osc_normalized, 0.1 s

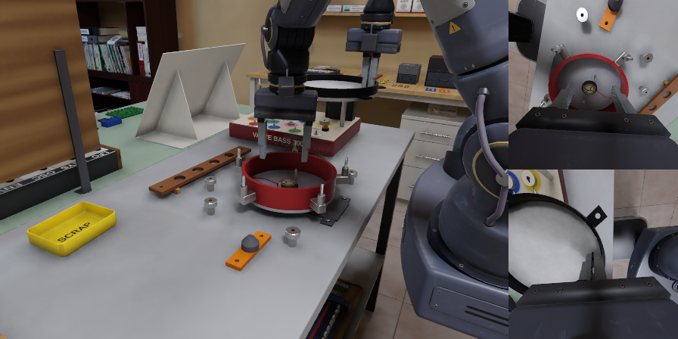R 332 -223 216, -1 -1 -100, -100 0 1, 3. L 414 52 118, 0 1 -100, 94 33 0, 70. Base. Camera 142 644 369, 45 -80 -40, -87 -50 1

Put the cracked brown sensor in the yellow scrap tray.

[0.000, 0.000, 0.000, 0.000, 0.000, 0.000, 0.99, 0.012, -0.068, -0.058, -0.002, -0.002, -0.138, 0.20, 0.000, 0.000, 0.000]
